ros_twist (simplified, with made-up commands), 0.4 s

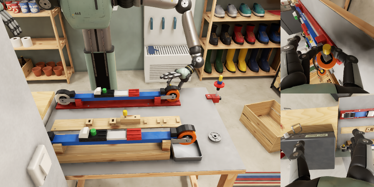R 504 -317 450, 0 0 -100, 0 100 0, 126, tips 0 -75 145, 23 74 147, 0 74 147, -23 74 147. L 405 482 51, 44 -77 -46, 6 53 -84, 13, tips 0 16 143, 23 -77 145, 0 -15 145, -23 -84 143. Base. Camera 1441 266 768, -81 3 -59, 4 100 -2

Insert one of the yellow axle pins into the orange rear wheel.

right_twist: {linear: {x: -0.001, y: 0.000, z: 0.000}, angular: {x: 0.00, y: 0.00, z: 0.00}}
right_gripper: {position: 0.126}
right_thumb: {thumb_x: 0.000, thumb_y: 0.000, thumb_z: 0.000}
right_index: {index_x: 0.000, index_y: 0.000, index_z: 0.000}
right_middle: {middle_x: 0.000, middle_y: 0.000, middle_z: 0.000}
right_ring: {ring_x: 0.000, ring_y: 0.000, ring_z: 0.000}
left_twist: {linear: {x: 0.037, y: 0.000, z: -0.001}, angular: {x: 0.00, y: 0.00, z: 0.00}}
left_gripper: {position: 0.000}
left_thumb: {thumb_x: 0.000, thumb_y: 0.018, thumb_z: 0.015}
left_index: {index_x: 0.000, index_y: 0.000, index_z: 0.000}
left_middle: {middle_x: 0.000, middle_y: -0.020, middle_z: 0.027}
left_ring: {ring_x: 0.000, ring_y: 0.006, ring_z: 0.002}
cmd_vel: {linear: {x: 0.000, y: 0.000}, angular: {z: 0.000}}
